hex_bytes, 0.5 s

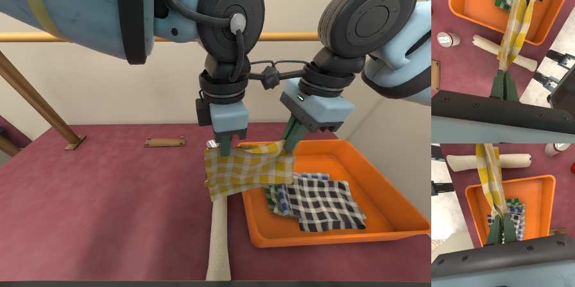R 163 225 231, -6 100 -1, -15 0 99, 6. L 19 224 210, 5 100 -1, 14 -1 -99, 3. Base. Head 0 45. Camera 1317, 0 70 71, 100 0 0

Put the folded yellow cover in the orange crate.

800800800800800800F5D800800800800800800FFF74142F786800800
